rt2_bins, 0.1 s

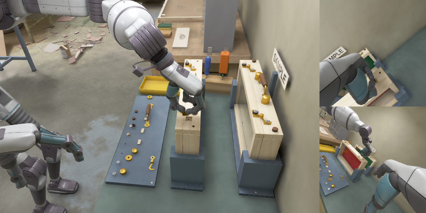R 620 -516 346, 25 15 -96, 84 46 29, 119, tips 21 -14 152, 30 130 154, 6 130 155. L 910 -212 271, -1 1 -100, -99 12 1, 0, tips 25 -47 133, 28 -68 136, 9 -56 79. Base. Camera 952 -829 783, -16 77 -62, 99 15 -6

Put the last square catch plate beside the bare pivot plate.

0 128 128 128 128 128 128 0 128 128 128 128 128 128 128 128 128 129 128 125 128 128 128 254 128 128 128 128 128 128 128 128 128 128 128 128
